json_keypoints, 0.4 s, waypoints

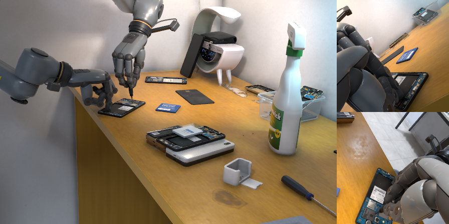R 544 -146 65, 0 0 -100, -97 -26 0, 0, tips 17 38 123, 24 53 124, 6 56 124, -14 43 56. L 464 -154 16, 46 -13 -88, -85 23 -48, 0, tips 23 -44 81, 23 -38 119, 6 -44 75, -13 -40 67. Base. Camera -174 -1048 377, 65 68 -32, 73 -68 4
{"right": {"points": [543.6, -145.3, 185.2, 553.6, -143.1, 65.2, 534.3, -148.2, 65.2], "thumb": [17.0, 38.4, 122.6], "index": [24.0, 53.1, 123.8], "middle": [5.6, 55.6, 124.4], "ring": [-13.6, 43.1, 56.3]}, "left": {"points": [408.7, -138.3, 121.3, 455.9, -151.6, 11.3, 472.8, -156.1, 21.0], "thumb": [23.5, -44.0, 80.6], "index": [22.8, -38.1, 119.1], "middle": [5.6, -43.7, 75.1], "ring": [-13.1, -40.5, 66.6]}, "base": [0.0, 0.0, 0.000]}

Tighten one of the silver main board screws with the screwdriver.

{"right": {"points": [544.6, -146.1, 182.3, 554.2, -143.7, 62.3, 534.9, -148.8, 62.3], "thumb": [19.0, 60.0, 113.5], "index": [24.1, 45.5, 120.7], "middle": [5.6, 39.7, 115.4], "ring": [-13.5, 43.2, 56.3]}, "left": {"points": [410.0, -137.6, 114.5, 456.7, -150.0, 4.2, 473.7, -154.6, 13.8], "thumb": [23.5, -43.9, 79.9], "index": [22.8, -35.0, 117.6], "middle": [5.6, -43.6, 75.6], "ring": [-13.1, -40.5, 66.5]}}
